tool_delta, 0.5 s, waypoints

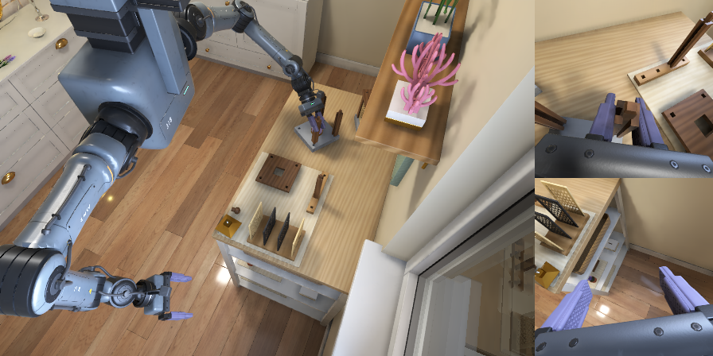R -253 982 215, 62 77 10, 15 1 -99, 94. L 212 1078 951, 39 65 -65, -86 0 -51, 26. Base. Camera 2045, -1 84 54, 100 2 0

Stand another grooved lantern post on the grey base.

L492501508500501499474 B500500500
